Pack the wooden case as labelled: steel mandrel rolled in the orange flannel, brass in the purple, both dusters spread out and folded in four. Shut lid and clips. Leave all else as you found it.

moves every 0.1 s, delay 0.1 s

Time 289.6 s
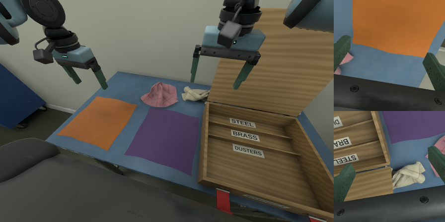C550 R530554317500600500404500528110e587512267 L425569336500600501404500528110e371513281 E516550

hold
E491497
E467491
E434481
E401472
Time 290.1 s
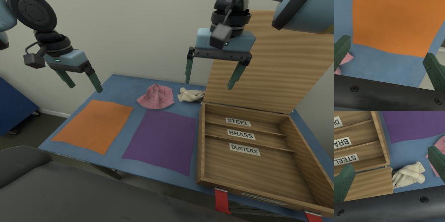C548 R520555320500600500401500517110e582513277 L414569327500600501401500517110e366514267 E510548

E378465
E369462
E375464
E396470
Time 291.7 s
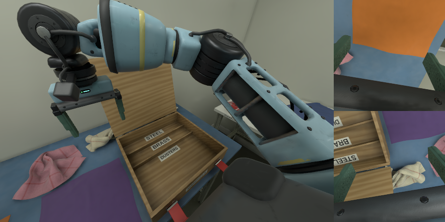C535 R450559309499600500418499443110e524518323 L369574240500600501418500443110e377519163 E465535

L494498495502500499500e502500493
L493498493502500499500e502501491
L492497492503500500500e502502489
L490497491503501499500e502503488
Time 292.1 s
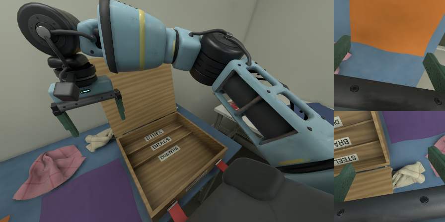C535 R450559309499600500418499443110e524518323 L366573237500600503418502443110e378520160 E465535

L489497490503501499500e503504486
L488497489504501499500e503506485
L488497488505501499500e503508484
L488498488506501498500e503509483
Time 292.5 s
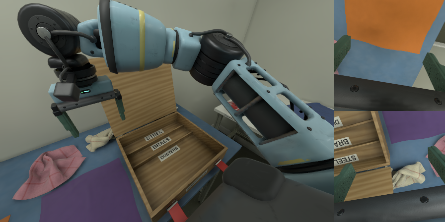C535 R450559309499600500418499443110e524518323 L361572233502600510417507444110e379522154 E465535

L488500488506502498500e503511483
L488501488506502498500e503513483
L488502488507503498500e502515485
L489503489508504498500e502517485
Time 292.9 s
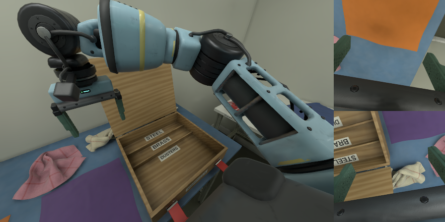C535 R450559309499600500418499443110e524518323 L356572228506598519416515448110e380527147 E465535

L490505491508505498500e502519486
L491506493509505498500e501519489
L492507496510506498500e500521491
L494508499510507498500e499525493
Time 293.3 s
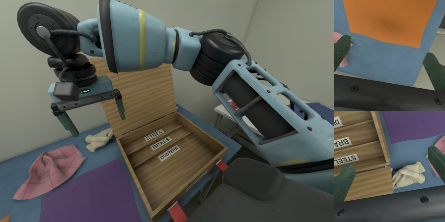C535 R450559309499600500418499443110e524518323 L351574224512594533412525459110e381537140 E465535

L495510503510509498500e499525495
L497510507511510498500e497524500
L499510511511510499500e496524502
L500510515511511500500e495526505
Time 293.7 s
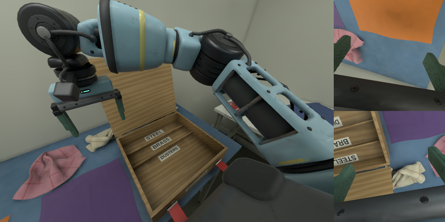C535 R450559309499600500418499443110e524518323 L350578226519588544409533474110e380545139 E465535

L502508519511512500500e494525509
L504508523512513501500e494522512
L506506527512514502500e493521516
L507504529511515502500e492518520
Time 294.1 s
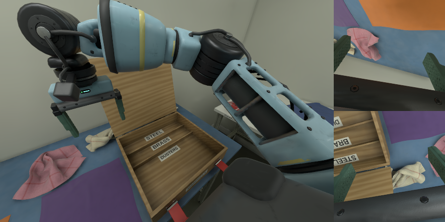C535 R450559309499600500418500443110e524518323 L351581235528579554406534498110e378556143 E465535

L509501533511515503500e491515523
L512501537511515503500e491513526
L516502542510514501500e491512530
L519502548509513499500e491511536
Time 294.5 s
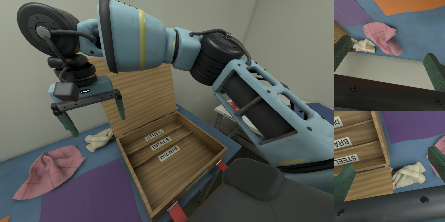C535 R450559309500600500418500443110e524518323 L355582250538571559407529525110e374563153 E465535

L522504553508511498500e491509541
L525504555506510498500e493505543
L528502554505510498500e494500546
L530499552504510500500e496495545
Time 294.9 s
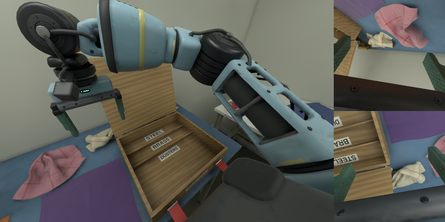C535 R450559309500600500418500443110e524518323 L367583276552563558415528545110e370567175 E465535

L531497550503509502500e498491544
L531496547502509503500e501488543
L530495542501508504500e503486540
L528494539501507505500e504482538
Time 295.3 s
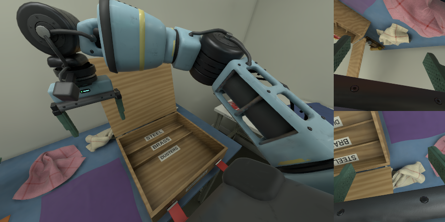C535 R450559309499600500418500443110e524518323 L379582294557563553421524557110e370564190 E465535

L526494535501507506500e506481534
L524493531500506507500e507479532
L522493528500505507500e508478529
L519494525500504507500e509480526
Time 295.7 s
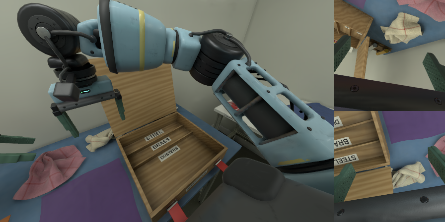C535 R450559309500600500418500443110e524518323 L391579310555569547426515565110e373553209 E465535

L516493522500504507500e510480523
L514494519500503507500e509481520
L512494517500503507500e510481517
L510494514501503507500e509483516
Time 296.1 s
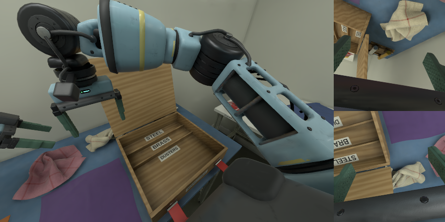C535 R450560310500600500418500443110e524518323 L398577319550575544428508569110e377545218 E465535

L508492512501502506500e508484513
L506499509500501505500e506492509
L504495508500501504500e506491508
L503496505500501503500e504491505
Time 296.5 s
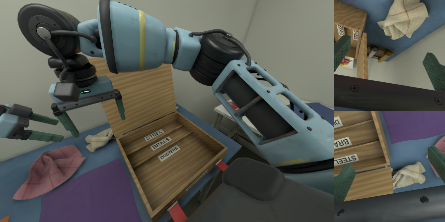C535 R450559309500600500418500443110e524518323 L401574323545578543429502571110e381539223 E465535

L502498503500500502500
hold
hold
hold
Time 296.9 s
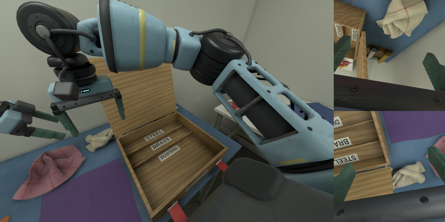C535 R450559309499600500418500443110e524518323 L401573324544579543429500571110e381538224 E465535

B500499501
B499495507
B497490515
B495484523
B494479530
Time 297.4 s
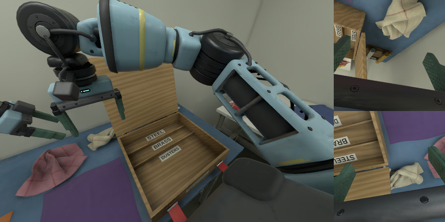C535 R450559309500600500418500443110e525518322 L401573324544579543429501571110e381538224 E465535

B493474537
B492470542
B492467546
B491465550
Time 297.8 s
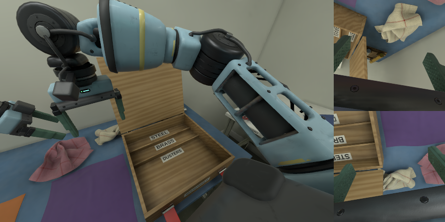C535 R450559309500600500418500443110e525518322 L401573324544579543429501571110e380538225 E465535

B491464552
B491464552
B491465550
B491466549
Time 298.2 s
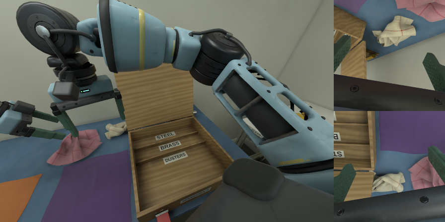C535 R450559309500600500418500443110e524518322 L401573324544579543429500571110e380538226 E465535

B492468545
B493471541
B494476535
B495481528
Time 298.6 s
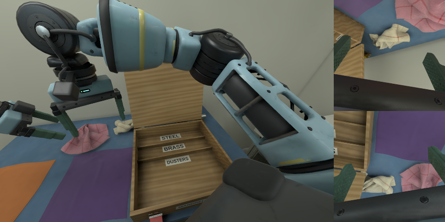C535 R450559309499600500418499443110e524518322 L401573324544579543429500571110e380538225 E465535

B496486520
B497492512
hold
hold
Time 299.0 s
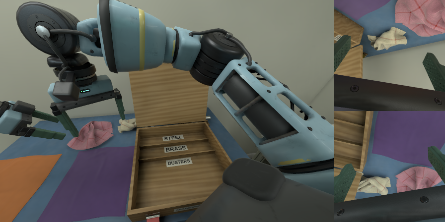C535 R450559309499600500418499443110e524518323 L401573324544579543429500571110e381538224 E465535

hold
hold
hold
R509500501500503500500
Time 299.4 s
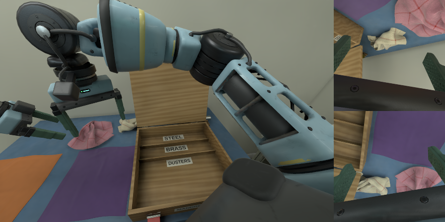C535 R450559309500600500418500443110e524518323 L401573324544579543429501571110e381538223 E465535

R518500502499506501497
R529500504499509502500
R538500506498512501497
R544500507498514501500
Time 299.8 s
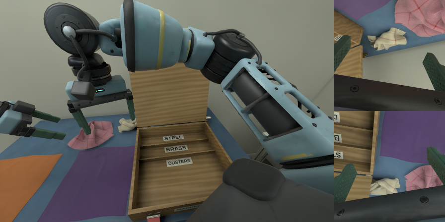C535 R462559311497600499411497454104e536518327 L401573324544579543429500571110e381538224 E465535

R547501508498516502497e552503510
R548501508498517502500e554502506
R548501509497516502496e553505503
R547501510497516501500e552509501
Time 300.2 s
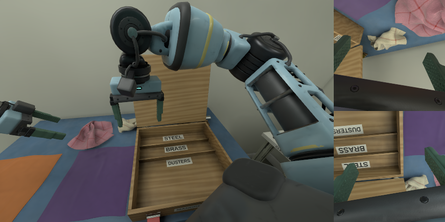C535 R480560314494600497404493474097e553519330 L401573324544579543429500571110e381538224 E465535

R546502510498517501500e551512498
R545502510498516502500e549512494
R545502511498516502495e549513491
R544502512498516501500
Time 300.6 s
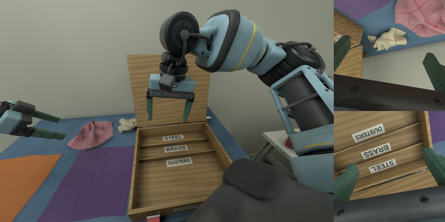C535 R500561318490599496401490499092e576524329 L401573324544579543429501571110e381538224 E465535

R543503512497516501497
R541503512497516502500
R541503512498517502497
R541503513498516501500
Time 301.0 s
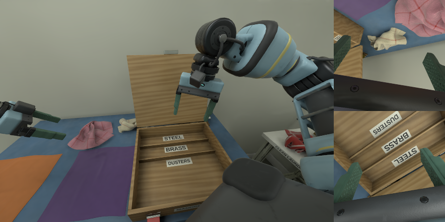C535 R520562324485599495405487527086e600534321 L401574324544579543429501571110e381538224 E465535

R540503513498516501497
R539504514498516502500
R538505514498516502497
R538505514498517501500
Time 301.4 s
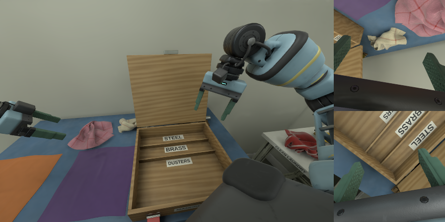C535 R535564329481598496413485547080e611541315 L401574324544579543429501571110e381538224 E465535

R537504515498516502496
R537505518496515503500
R538507521495514505496
R539509526494514505500
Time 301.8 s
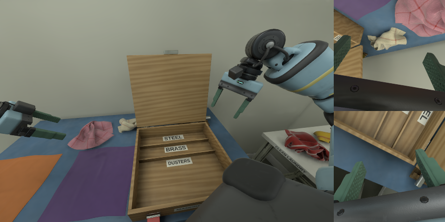C535 R554566338475597496429485569072e623551303 L401574324544579543429500571110e381538224 E465535

R540510531494514505497
R538511536495514505500
R536513538495514506496e502505496
R532514539495514506500e498502502
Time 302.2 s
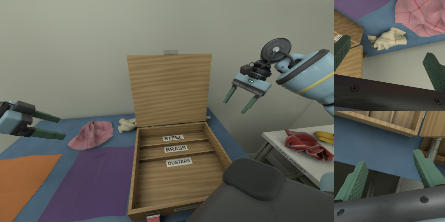C535 R570571352465593493447486583065e626553298 L401573324544579543429500571110e381538224 E465535

R528515540495514505497e495498506
R520515539495514505500e492495510
R513516536494514505496
R503517532495513504500
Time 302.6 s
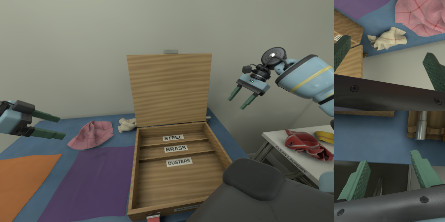C535 R579576367457590493464490593058e624552301 L401573324544579543429500571110e381538223 E465535

R493517528496511503497
R480519525496509503500
R470520523496508503500
R464521519497507502500
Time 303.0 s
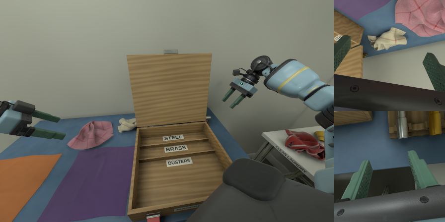C535 R575584379451587493479496598055e619550308 L401573324544579543429500571110e381538224 E465535

R463519515497506502497
R468515511498504502500e487496513
R476511507499503501500e491496509
R486506504
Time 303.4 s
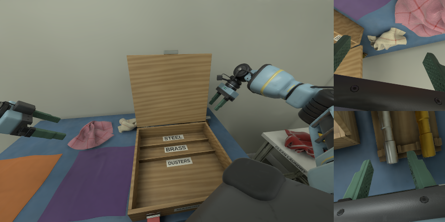C535 R560592385448585493487500599052e612550315 L401574324544579543429500571110e381538224 E465535

hold
hold
hold
R496502499499500501500
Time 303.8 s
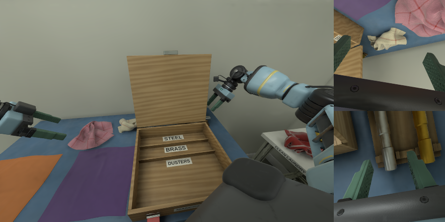C535 R558593385448585494488500599052e610549316 L401574324544579543429501571110e381538224 E465535

R490506498498500501497
R484510497498500501500
R480513496497500502500
R479515495496500502500
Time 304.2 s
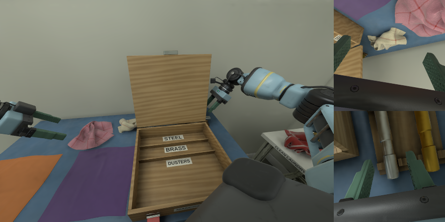C535 R553596384446584492488502599049e609550317 L401574324544579543429501571110e381538224 E465535

R478516495496500503497
R479517496497500503500
R482517496497501502500
R484517496
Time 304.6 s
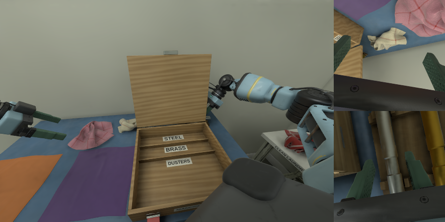C535 R544604382443581487488507599046e606551320 L401574324544579543429500571110e381538224 E465535

R486516497e495500505
R489515497
R491512498
R493510499
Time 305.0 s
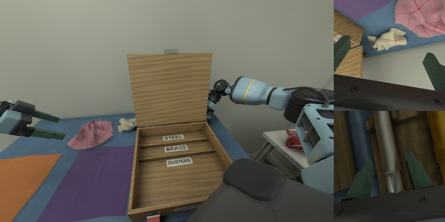C535 R538609381443581486488509599046e604551321 L401573324544579543429501571110e381538223 E465535

R496508499
R498504499
hold
hold
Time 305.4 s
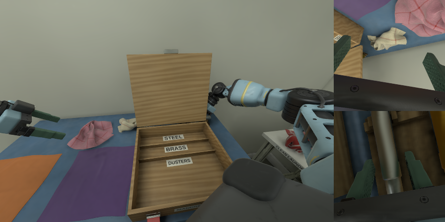C535 R536612380443581486488509599046e603552322 L401573324544579543429500571110e381538223 E465535

hold
R501500500500500500460
R500500500500500500460
R500500500500500500464
hold
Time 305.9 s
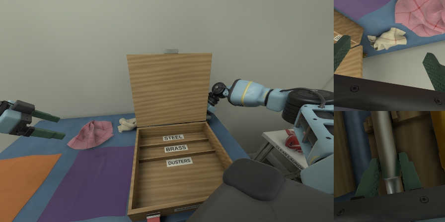C535 R537612380442581486488508599027e603552322 L401573324544579543429500571110e381538223 E465535

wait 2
R500498500
R501495501
R501491501
R501487501
R502486501
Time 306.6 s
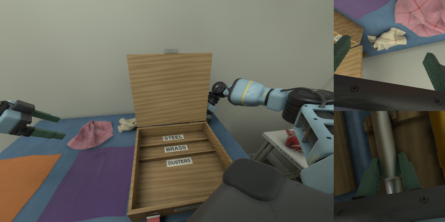C535 R537610380443581486488509599027e603551321 L401573324544579543429501571110e381538223 E465535

R503484502
R502487501
R501491500
hold
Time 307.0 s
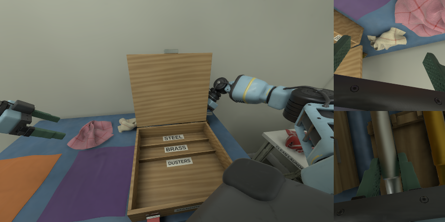C535 R538606381443581486488509599027e604550321 L401573324544579543429501571110e381538223 E465535

hold
hold
R500498500500500500500
hold
